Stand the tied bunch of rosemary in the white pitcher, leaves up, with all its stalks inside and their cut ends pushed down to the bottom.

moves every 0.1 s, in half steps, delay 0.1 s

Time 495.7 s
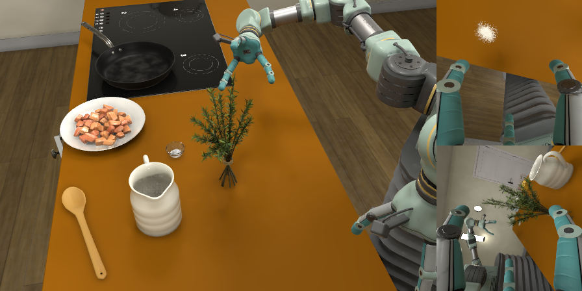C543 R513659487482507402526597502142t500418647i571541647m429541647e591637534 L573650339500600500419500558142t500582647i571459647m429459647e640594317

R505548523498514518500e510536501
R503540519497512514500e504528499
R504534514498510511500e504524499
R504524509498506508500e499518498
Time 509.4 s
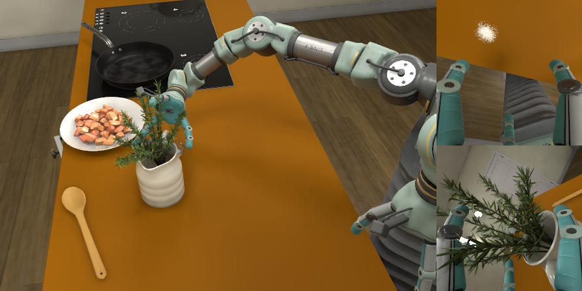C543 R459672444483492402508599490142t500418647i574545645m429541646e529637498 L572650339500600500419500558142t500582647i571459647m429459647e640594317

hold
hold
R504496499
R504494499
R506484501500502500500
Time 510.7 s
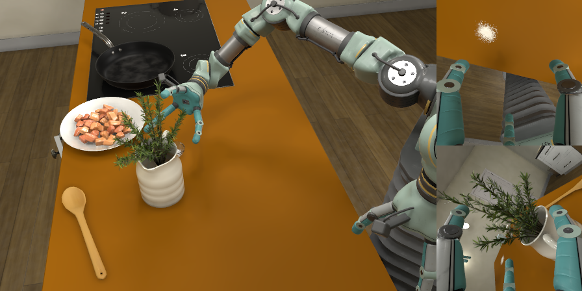C543 R466673452459499409504600497142t500418647i571541647m429541646e541625510 L573649339500600500419500558142t500582647i571459647m429459647e640594317

R516562518509524503500e510518512
R512562511507518503500e511544517
R507566503e507564514
R501570494503504501500e500574507
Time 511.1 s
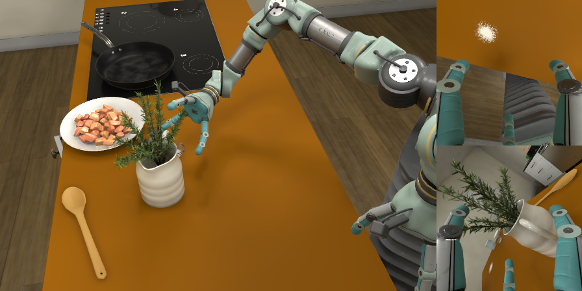C543 R468684456447502415502600502142t500418647i571541647m429541646e544627513 L572650339500600500419500558142t500582647i571459647m429459647e640594317

R493564486e488572493 Le495504503
R487550480e483558485
R485530477e479540483
R489514479
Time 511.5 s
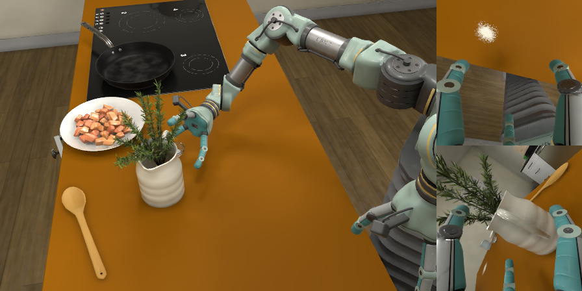C543 R466695453446503416502600502142t500418647i571541647m429541646e544639514 L572650339500600500419500558142t500582647i571459647m429459647e640594317

R496504486
hold
hold
hold
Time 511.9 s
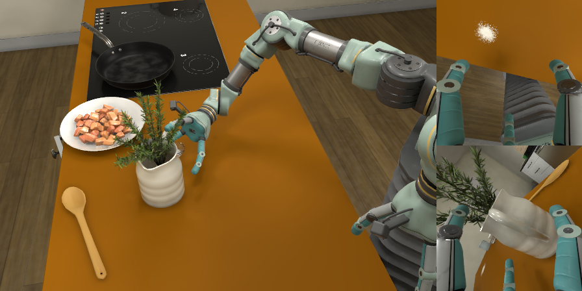C543 R465697451446503416502600503142t500418647i571541647m429541646e542641512 L573650339500600500419500558142t500582647i571459647m429459647e640594317

hold
R501496497t500508500i493496500m507496500
R498496494t500512500i489494500m511494500
R497496492m510494500
R496496491t500508499i492495499m508495499
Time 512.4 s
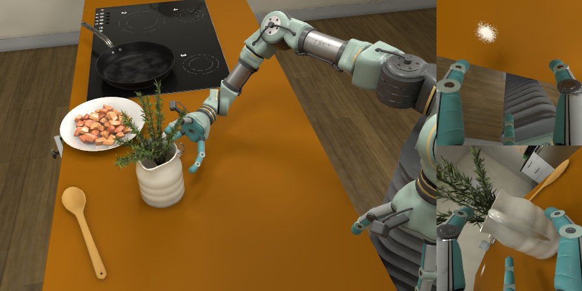C543 R464697450446503416502600503129t500427647i563536647m438536647e542641512 L572650339500600500419500558142t500582647i571459647m429459647e640594317

R495496489t500506500i497498500m504497500
R494496487i497498500
R494496487t500499501i494497501m507496501
R494496487t500498500i498499500m501500500
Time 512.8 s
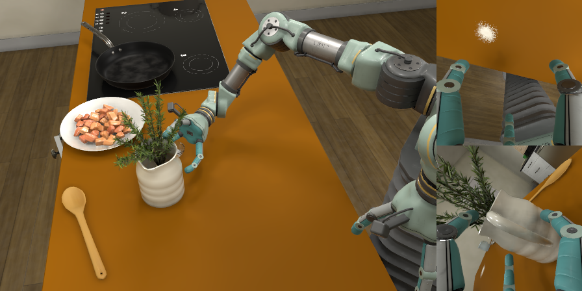C543 R463697448446503416502600503115t500434647i557533647m444532647e540642510 L572650339500600500419500558142t500582647i571459647m429459647e640594317

R495496484500496500500t500501500i497498500m504498500
R495496482500490500500t500510500i489493500m511493500
R496496479500486500500t500502500i501501500m498501500
R495494477500484500500m496503500
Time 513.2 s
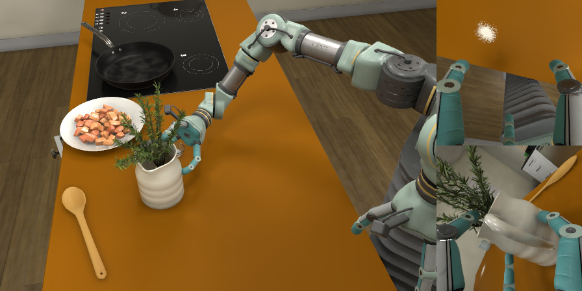C543 R462697446449503414502600503106t500438647i554530647m448529647e539642509 L573650339500600500419500558142t500582647i571459647m429459647e640594317

R495494474500484500500t500496499i503503499m495504499
R494494473500482500500
R495496470500480500500m499500500
R494496468500480500500
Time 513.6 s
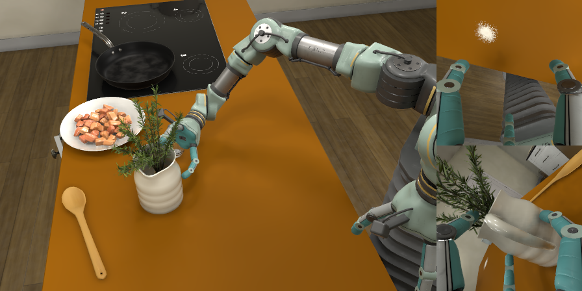C543 R460696442457503410502600503115t500435647i557533646m443533646e534642504 L573650339500600500419500558142t500582647i571459647m429459647e640594317

R493496467500480500500
R493496467500478500500i499500501
R491496465500478500500m501500500
R491496465500478500500i499499501
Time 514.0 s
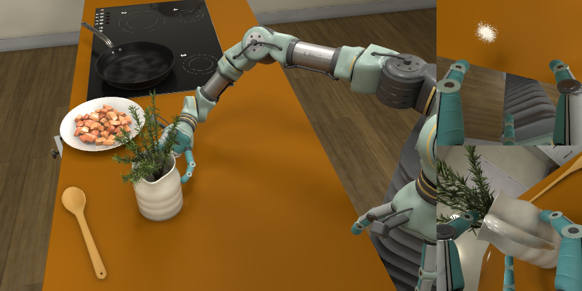C543 R459697436469504405501600503115t500435646i557533646m443532647e528644497 L572650339500600500419500558142t500582647i571459647m429459647e640594317

R491494465500480500500
R494494466498480501500e472530442
R495494470498482501500e477530446
R497496473500484500500e482532454
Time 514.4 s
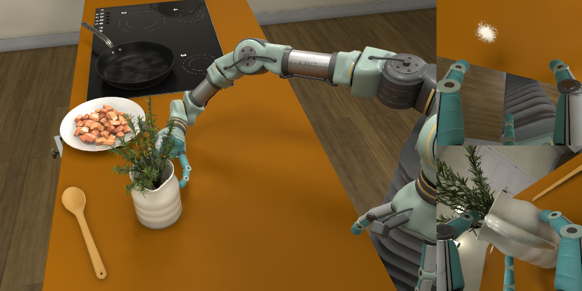C543 R457696430481503402501600503115t500435646i557533647m443533647e522646487 L572650339500600500419500558142t500582647i571459647m429459647e640594317

R499496479500488500500
R501494483500490500500
R502496489i499500500
hold
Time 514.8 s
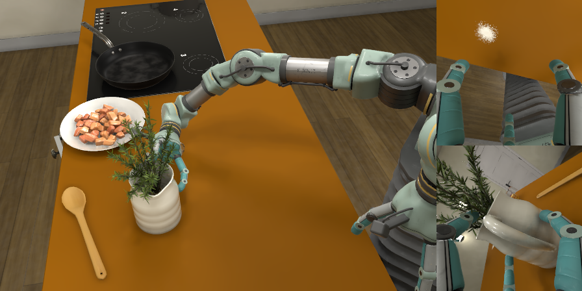C543 R457697427488504401501600504115t500435646i557532647m444533647e520650481 L572650339500600500419500558142t500582647i571459647m429459647e640594317

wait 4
R504494499i499500499
hold
hold
hold
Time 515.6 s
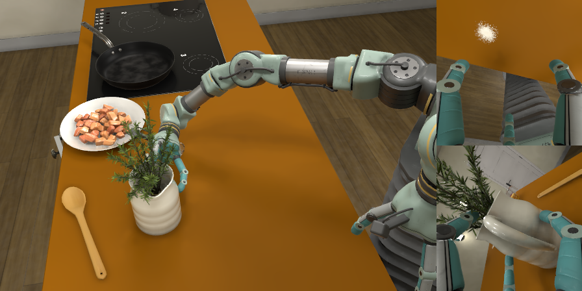C543 R456697426489504401501600503115t500435646i556533646m443533647e519651480 L572650339500600500419500558142t500582647i571459647m429459647e640594317

R506494506t500492500i507504500m493504500
R506494513t500484500i517510500m483509499
R508494523i514508500m485509499
R509494535t500492500i508504500m492505500e504516507
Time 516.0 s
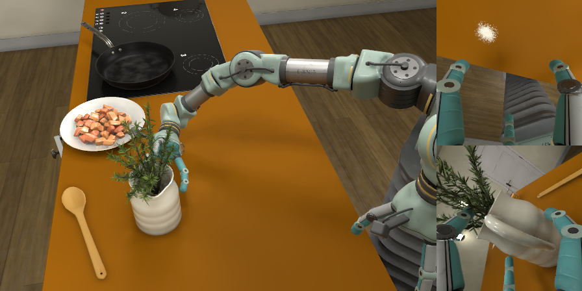C543 R457696428489504401501600503142t500421647i570541646m429541646e520651481 L572650339500600500419500558142t500582647i571459647m429459647e640594317

R511490553t500497500e509516513
R512488569m501499501e511522517
R514482584
R516478590i499500500m501499500
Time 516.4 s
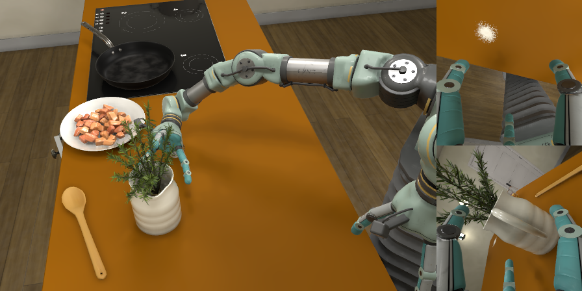C543 R457696436489503401501600503142t500418647i572541646m428542647e521652483 L572650339500600500419500558142t500582647i571459647m429459647e640594317

R517472592
R515470586
R514470572
R513474556
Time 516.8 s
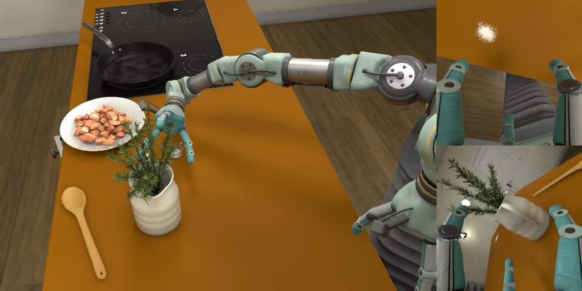C543 R459692451489504401501600504142t500418647i571541646m429541647e523655486 L573650339500600500419500558142t500582647i571459647m429459647e640594317

R511478536
R510484522
hold
hold
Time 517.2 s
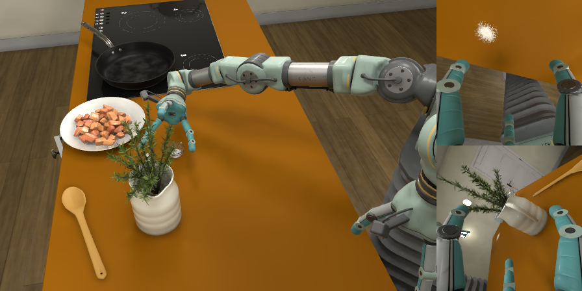C543 R460689458489504401501600504142t500418647i571541646m429541647e524659487 L572650339500600500419500558142t500582647i571459647m429459647e640594317

R509494499
hold
hold
hold
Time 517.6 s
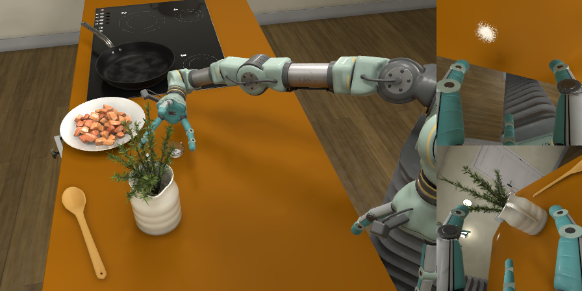C543 R460689459489503401501600503142t500418647i571541646m429541647e525660487 L572650339500600500419500558142t500582647i571459647m429459647e640594317

hold
hold
hold
hold
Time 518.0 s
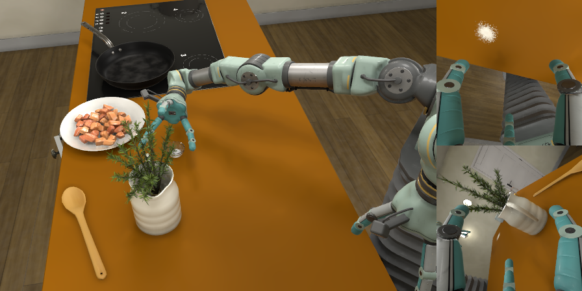C543 R460689459489503401501600503142t500418647i571541646m429541647e525660487 L572650339500600500419500558142t500582647i571459647m429459647e640594317

hold
hold
hold
hold
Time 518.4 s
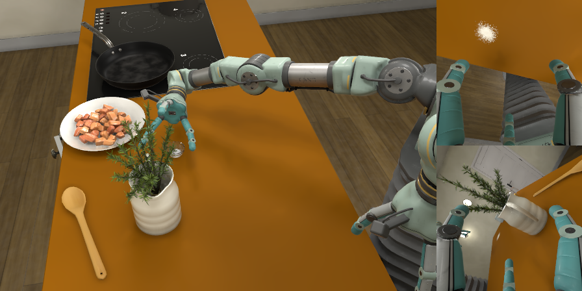C543 R460689459489503401501600503142t500418647i571541646m429541647e525660487 L572650339500600500419500558142t500582647i571459647m429459647e640594317

done
